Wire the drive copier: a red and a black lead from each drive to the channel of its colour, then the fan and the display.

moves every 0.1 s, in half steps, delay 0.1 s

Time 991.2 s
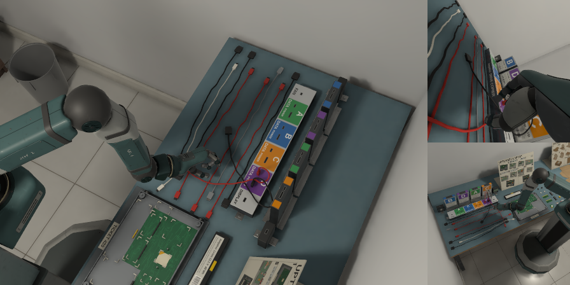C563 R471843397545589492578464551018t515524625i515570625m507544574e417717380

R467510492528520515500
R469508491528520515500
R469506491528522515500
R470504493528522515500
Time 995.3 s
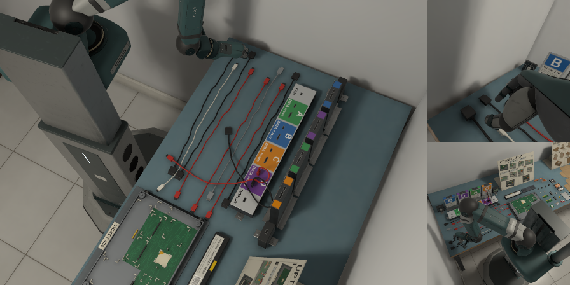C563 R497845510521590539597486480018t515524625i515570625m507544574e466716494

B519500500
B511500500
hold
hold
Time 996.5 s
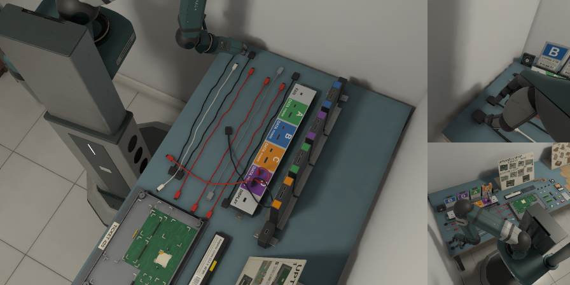C563 R493845511521585548593498464018t515524625i515570625m507544574e468715497

R495498496
hold
hold
R505526516511504495500
R508550532521508492500
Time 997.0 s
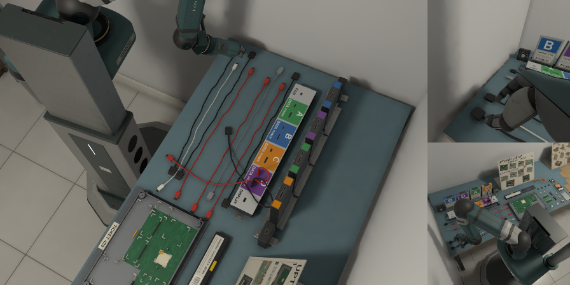C563 R493845511522584550592499461018t515524625i515570625m507544574e469718497

R511552536517506494500
R510538527510502496500
R505520511505500497500
R499508503502500499500
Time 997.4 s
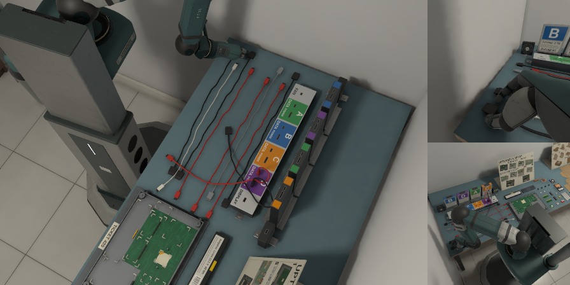C563 R495854518527577558591500458017t516524624i515570625m507544574e471729502

Rt499505500i500495500
hold
hold
Rt499505500i500493500
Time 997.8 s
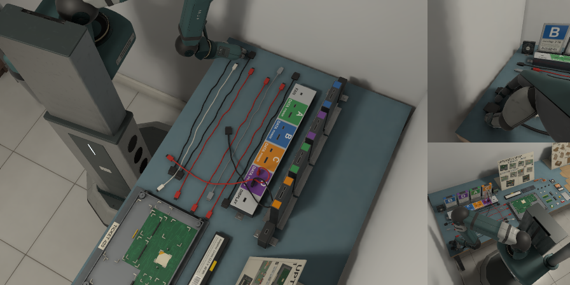C563 R495854518527577558591500458014t517527625i516569626m507544574e471729502

Rt499505500
Ri500493500
R499508503t499505500i500491499
Rt499502499i500494498
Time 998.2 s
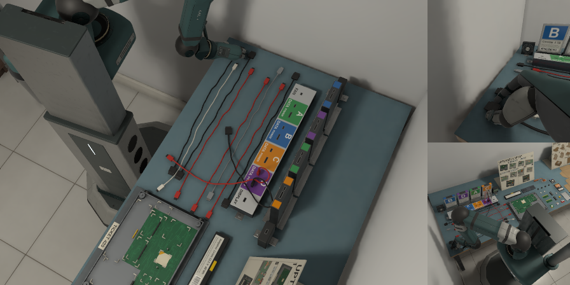C563 R495854517528576558591499458009t516531625i516567627m507544574e471729501

Rt499509497i501487496m500500499
Rt500517494i502480493m500500497
Rt501522492i503476492
Rm500500497
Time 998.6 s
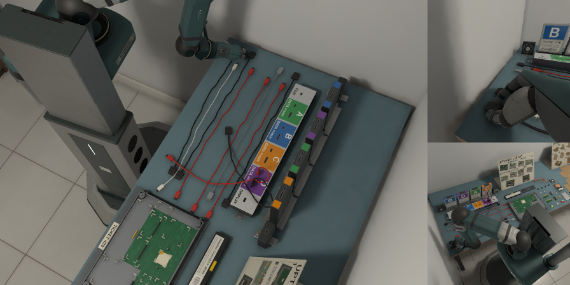C563 R496854518528576558591499458006t516533624i515565626m507544572e471729502

Rm500500497
Rm500500497
hold
Rt500520493m500500497
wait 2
Rm500500497
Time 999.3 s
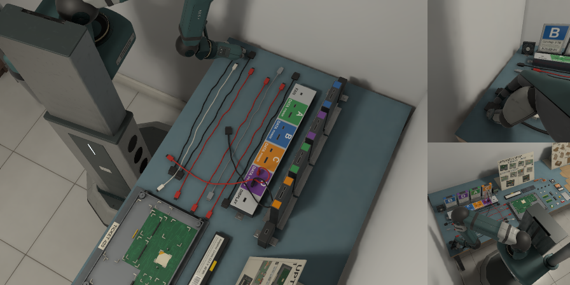C563 R496854518528576558591499458006t517533624i515564626m507544566e471729502

hold
hold
Rm500501498
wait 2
R498502501
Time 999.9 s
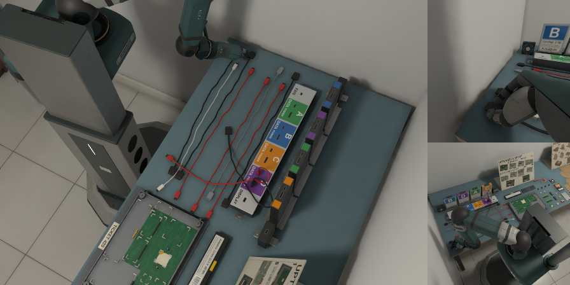C563 R496854518528576558591499458006t517533624i515564626m507545563e471729502

R498498501
R498492501
R497492499
R502490499t500514495i502486494
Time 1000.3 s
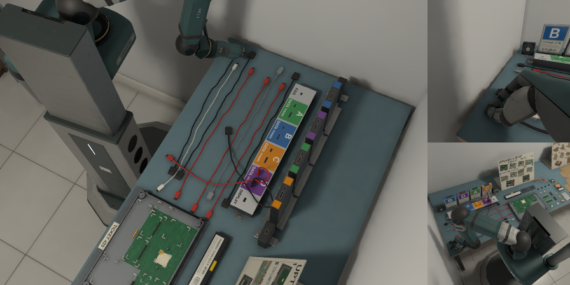C563 R495852518527577558591500458000t516537623i516558625m507545563e470728502

R502488499t500507497i501492497
Rt500505498i501494498
hold
hold
